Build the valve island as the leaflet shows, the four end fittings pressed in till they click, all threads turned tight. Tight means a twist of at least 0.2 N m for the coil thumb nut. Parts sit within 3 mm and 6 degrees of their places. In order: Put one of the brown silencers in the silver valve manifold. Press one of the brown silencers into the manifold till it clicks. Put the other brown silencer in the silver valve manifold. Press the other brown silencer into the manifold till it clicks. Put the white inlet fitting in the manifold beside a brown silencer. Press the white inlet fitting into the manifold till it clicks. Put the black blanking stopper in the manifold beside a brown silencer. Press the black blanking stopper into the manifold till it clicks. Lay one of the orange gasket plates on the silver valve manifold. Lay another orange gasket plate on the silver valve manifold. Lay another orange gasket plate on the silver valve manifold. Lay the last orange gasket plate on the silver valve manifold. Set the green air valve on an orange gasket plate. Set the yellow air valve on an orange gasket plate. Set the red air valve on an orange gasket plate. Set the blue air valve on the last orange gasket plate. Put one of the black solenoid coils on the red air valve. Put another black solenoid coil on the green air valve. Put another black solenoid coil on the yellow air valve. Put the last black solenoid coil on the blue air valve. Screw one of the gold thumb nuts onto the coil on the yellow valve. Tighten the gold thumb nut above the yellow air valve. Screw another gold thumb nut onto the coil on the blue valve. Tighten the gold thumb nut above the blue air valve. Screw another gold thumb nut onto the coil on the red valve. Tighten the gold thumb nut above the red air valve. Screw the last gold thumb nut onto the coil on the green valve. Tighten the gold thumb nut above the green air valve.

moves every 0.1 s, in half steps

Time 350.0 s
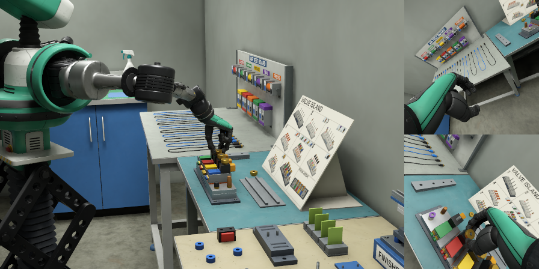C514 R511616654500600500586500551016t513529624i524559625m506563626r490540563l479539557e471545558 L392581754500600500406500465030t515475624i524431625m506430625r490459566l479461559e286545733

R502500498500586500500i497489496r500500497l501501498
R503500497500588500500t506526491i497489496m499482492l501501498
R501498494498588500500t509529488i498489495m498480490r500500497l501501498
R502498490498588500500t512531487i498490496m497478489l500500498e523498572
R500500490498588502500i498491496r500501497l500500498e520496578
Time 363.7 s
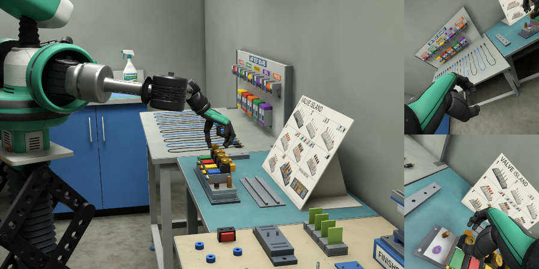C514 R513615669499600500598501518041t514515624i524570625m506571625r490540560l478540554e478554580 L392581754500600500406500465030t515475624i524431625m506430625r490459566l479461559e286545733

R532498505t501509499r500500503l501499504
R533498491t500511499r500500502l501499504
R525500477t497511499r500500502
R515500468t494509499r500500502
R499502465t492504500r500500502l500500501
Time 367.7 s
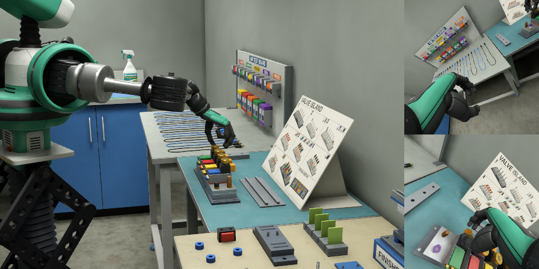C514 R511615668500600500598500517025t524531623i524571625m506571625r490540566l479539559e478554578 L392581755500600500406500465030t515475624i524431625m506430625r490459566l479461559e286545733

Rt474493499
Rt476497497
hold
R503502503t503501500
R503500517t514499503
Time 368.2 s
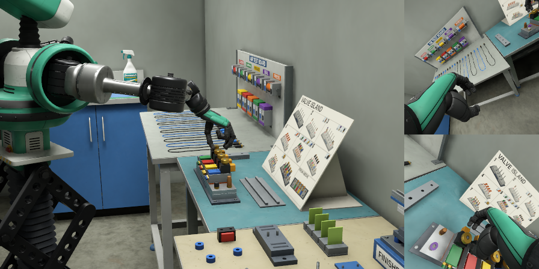C514 R512615666500600500598500517033t498523621i524571625m506571625r490540566l479539559e477554577 L393580754500600500406500465030t515475624i524431625m506430625r490459566l479461559e286545733

R505498526t516499503
R515498526t515501502
R526498520t517507501
R534500505t513512500
R535500491t507515499
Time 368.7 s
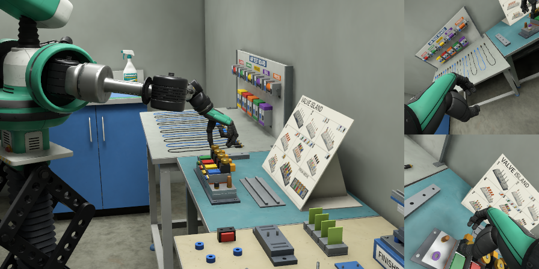C514 R514615670500600500598500518042t518514625i524571625m506571625r490540566l479539559e478555581 L392581754500600500406500465030t515475624i524431625m506430625r490459566l479461559e286545733

R523502476t501513498
R511500470t497509498
R494500470t495503499
R483500474t493498500
R473502484t492494502e496490479
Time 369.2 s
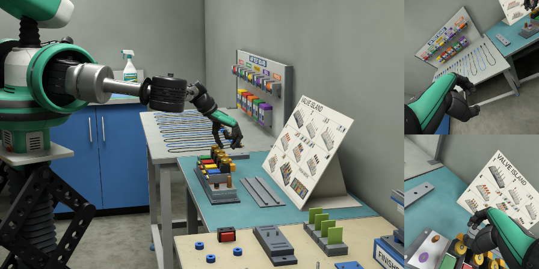C514 R518615665500600500598500518021t520534622i524571625m506571625r490540566l479539559e477554576 L392581754500600500406500465030t515475624i524431625m506430625r490459566l479461559e286545733

R468502495t493490502
R469502512t495486503
R469502520t499482503
R468502518t503482503
R469498512500488500500t508486503
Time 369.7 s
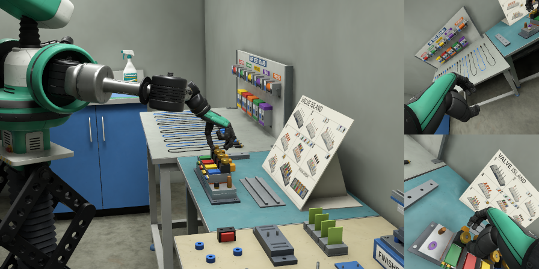C514 R511616665500600500598500518036t509520624i524571625m506571625r490540566l479539559e477554576 L392581754500600500406500465030t515475624i524431625m506430625r490459566l479461559e286545733

R483496504500454500500t507495501
R496494501500418500500t503503500
R500492498500398502500t501507499
R500490498500394500500
R500490500502400500500
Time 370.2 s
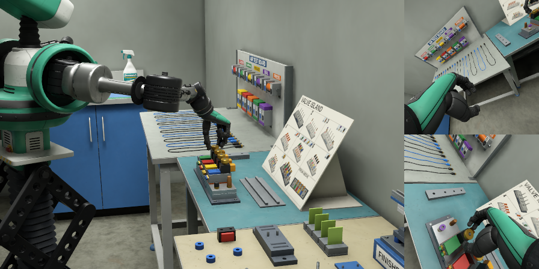C514 R509614666500600498568502574035t516521624i524571625m506571625r490540566l479539559e474552566 L392580754500600500406500465030t515475624i524431625m506430625r490459566l479461559e286545733

R500492502502408500500
R502492502502412500500e504494509
R500496502502412500500
R500496502502410500500
R498502500500404502500
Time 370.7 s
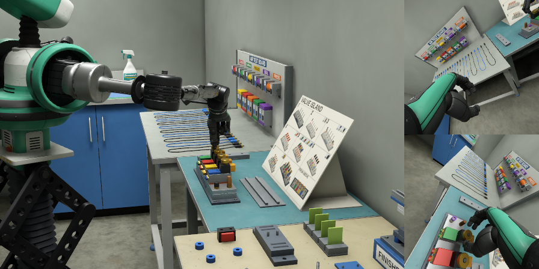C514 R508613666500600499497501600034t516522624i524571625m506571625r490540566l479539559e475552568 L392581754500600500406500465030t515475624i524431625m506430625r490459566l479461559e286545733

R500498500502396500500
R498500502502390500500
R498500502500390500500e516510606
R498502502498390500500
R498504500498390500500
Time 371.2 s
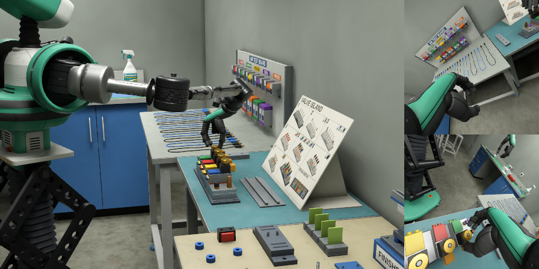C514 R508613666500600500424500565034t516522624i524571625m506571625r490540566l479539559e479556591 L392581754500600500406500465030t515475624i524431625m506430625r490459566l479461559e286545733

R497506497498390500500
R498508498498390500500
R500506498498390498500e476486611
R500504498498396498500
R502500498497432497500
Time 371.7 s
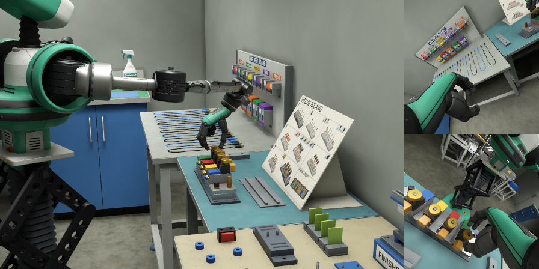C514 R508615666499600502405500469034t516522624i524571625m506571625r490540566l479539559e475555618 L392581754500600500406500465030t515475624i524431625m506430625r490459566l479461559e286545733

R500502498
R503500497
R503500497498498498500
hold
hold
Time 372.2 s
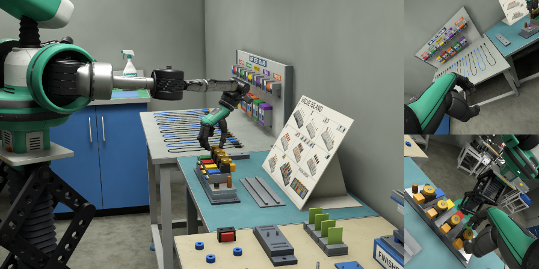C514 R508615666500600500410500457034t516522624i524571625m506571625r490540566l479539559e474554621 L392581754500600500406500465030t515475624i524431625m506430625r490459566l479461559e286545733

hold
R504496499500542500500
R509494496500582500500
R509494494500606500500e527504412
R505494497502608500500e527502385
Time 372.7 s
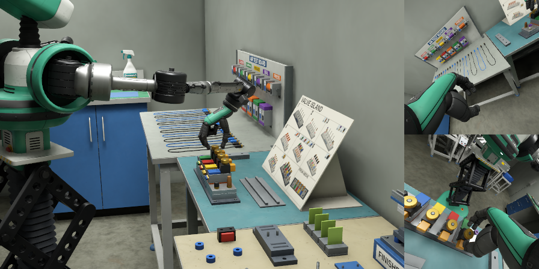C514 R509615665501600499400501499034t515522624i524571625m506571625r490540566l479539559e477555612 L392581754500600500406500465030t515475624i524431625m506430625r490459566l479461559e286545733

R502492498502610500500
R500490500502610500500
R500492502502612500500
R500496502502612500500e489488379
R502498500502612500500
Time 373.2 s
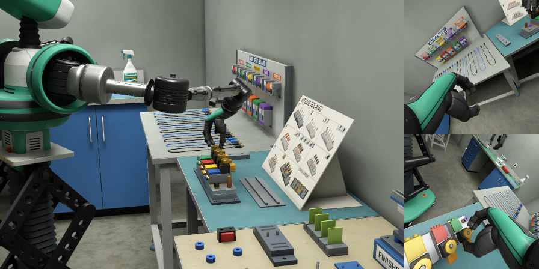C514 R509613666500600499441501581034t515522624i524571625m506571625r490540566l479539559e478555582 L392581754500600500406500465030t515475624i524431625m506430625r490459566l479461559e286545733

R502498498502608498500
R500498498502602498500
R500498500504594499500
R500500502502588498500
R500502500502588500500
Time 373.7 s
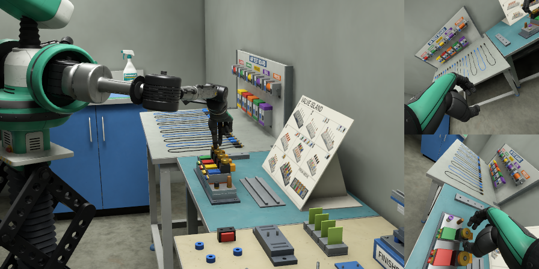C514 R510613665500600499522501598034t515522624i524571625m506571625r490540566l479539559e474551565 L392581754500600500406500465030t515475624i524431625m506430625r490459566l479461559e286545733

R500504500502588500500
R500506500502594500500
R502506500500600500500
R502506500500606500500
R502506502500606498500
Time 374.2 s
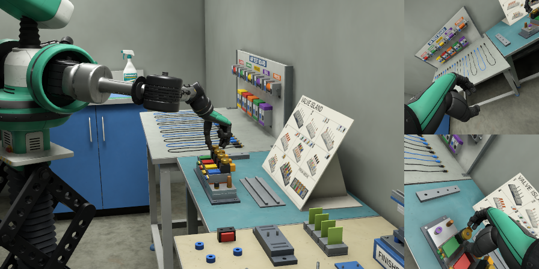C514 R510615665499600500586501550034t515522624i524571625m506571625r490540566l479539559e475553569 L392581754500600500406500465030t515475624i524431625m506430625r490459566l479461559e286545733

R506504518498574498500
R515502534
R529500535t500501500
R540500525
R541500501500502500500t499505500
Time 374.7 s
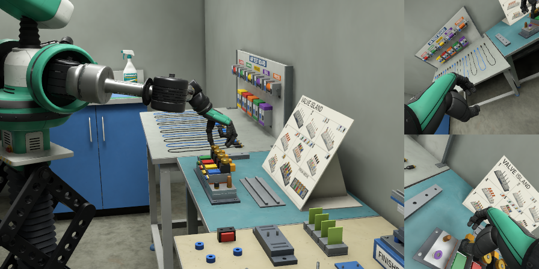C514 R515615672500600500598500520036t516520625i524571625m506571625r490540566l479539559e478555582 L392581754500600500406500465030t515475624i524431625m506430625r490459566l479461559e286545733

R533500480
R520500465500500500500t498503500
R509500465
R497500469t497499500
R485500474t498498500
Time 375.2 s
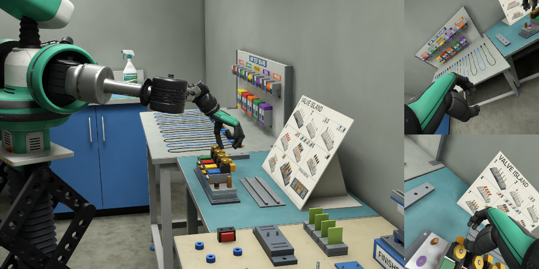C514 R519615665500600500598500520031t515525624i524571625m506571625r490540566l479539559e477555577 L392581754500600500406500465030t515475624i524431625m506430625r490459566l479461559e286545733

R477500485t499497500
R472500496t501497500
R472500508
R476500517t503497500
R474500517
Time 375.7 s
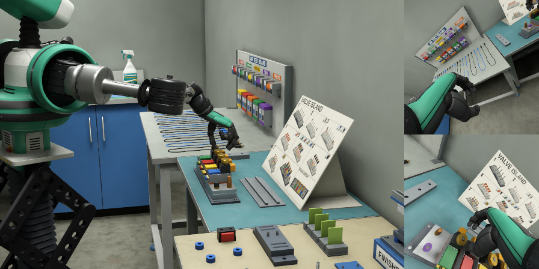C514 R514616664500600500598500519032t510524624i524571625m506571625r490540566l479539559e477555575 L392581754500600500406500465030t515475624i524431625m506430625r490459566l479461559e286545733

R471498512500496500500t507496501
R480494506500466500500t509499501e495488476
R493490503500430500500e488480452
R500488500500408500500t500502500
R500490498500402502500t498502500
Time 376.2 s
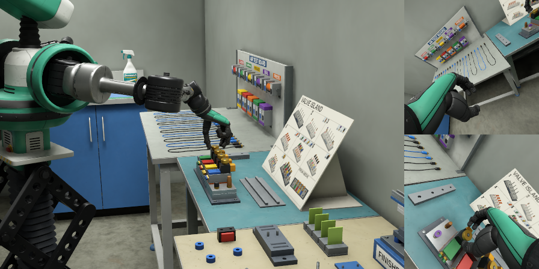C514 R510614666500600499583501556035t518521625i524571625m506571625r490540566l479539559e475553568 L392581754500600500406500465030t515475624i524431625m506430625r490459566l479461559e286545733

R500494498502404502500
R502496500502406500500
R502500502502410500500t499500500
R502502502502410500500
R500506502502408500500
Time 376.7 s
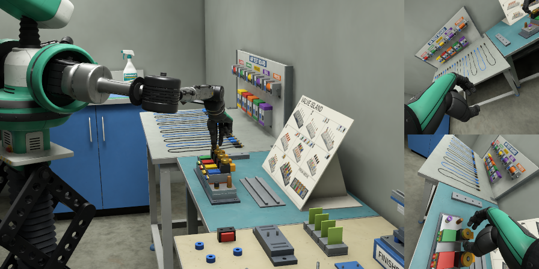C514 R510614666500600499526501597034t515522625i524571625m506571625r490540566l479539559e474553566 L392581754500600500406500465030t515475624i524431625m506430625r490459566l479461559e286545733

R500510500502404500500
R498510500502422500500e514512548
R498504502502458500500
hold
hold
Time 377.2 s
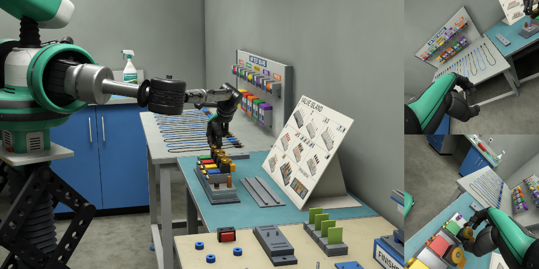C514 R509615666500600500468500595034t515522625i524571625m506571625r490540566l479539559e477555574 L392581754500600500406500465030t515475624i524431625m506430625r490459566l479461559e286545733

hold
R500500498500500500500
hold
hold
hold
R494500499498458500500t500503500i499499501m500498500
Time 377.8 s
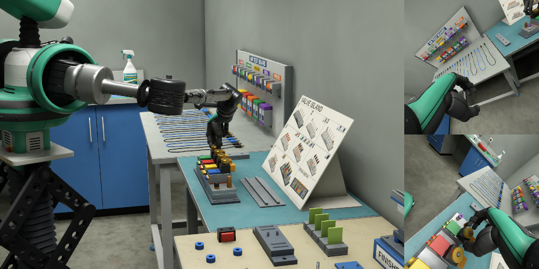C514 R509616666500600500468500595034t515522625i524571625m506571625r490540566l479539559e477555574 L392581754500600500406500465030t515475624i524431625m506430625r490459566l479461559e286545733

R490500498498416500500t500505499i499499500
R489500502500392500500t501515496i499494499m500493498r500501498l500501498
R496500501500388500500t500503500i500498500m500499500r500501500l500501500
R498498502500388500500t501509498i500495499m500496499r500500499l500500499e502496625
R496496501500394502500t499495501i501502501m500503501r500500501l500500501
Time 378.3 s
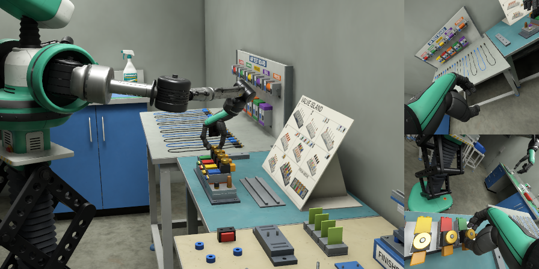C514 R509616665501600501405500531022t517529624i523566625m506566624r490541565l478539559e479558597 L392581754500600500406500465030t515475624i524431625m506430625r490459566l479461559e286545733

R496496501498430502500t499494501m500502501
Rt498493501i500503501r500500501
R498500500498494500500t498496501
Rt499500500
Rt500502500
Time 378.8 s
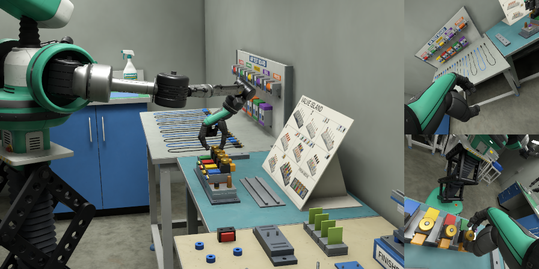C514 R508616665500600500400500510031t515522625i524569626m506569625r490540566l478539559e478557607 L392581754500600500406500465030t515475624i524431625m506430625r490459566l479461559e286545733

hold
hold
R500498500
Rt500502500i500497500m500497500
R504498501i500494500m500495500
R506496501m500495500
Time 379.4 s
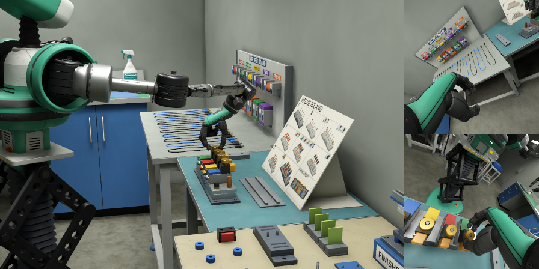C514 R508615665500600500400500510026t515525625i524566626m506566626r490540566l478539559e478557608 L392581754500600500406500465030t515475624i524431625m506430625r490459566l479461559e286545733

Ri500494500m500494500
Ri500494500m500494500
Ri500494500m500499500
R502502498500506498500t500506499i500498499m500498499
R502502500500536498500t501516496i499494497m499494496r500500498l501500498
